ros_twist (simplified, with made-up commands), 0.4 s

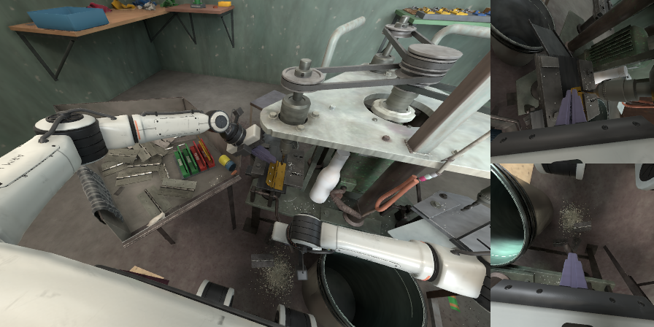R 384 -73 443, 24 0 -97, 0 100 0, 0. L 597 39 610, 26 -66 -71, 0 -73 68, 1. Head 15 48. Camera 146 20 1080, 65 17 -74, 26 -97 0

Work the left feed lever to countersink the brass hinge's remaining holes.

right_twist: {linear: {x: 0.003, y: 0.000, z: -0.016}, angular: {x: 0.00, y: 0.00, z: 0.00}}
right_gripper: {position: 0.000}
left_twist: {linear: {x: 0.002, y: 0.000, z: 0.003}, angular: {x: 0.00, y: 0.00, z: 0.00}}
left_gripper: {position: 0.000}
head: {pan: 0.00, tilt: 0.00}
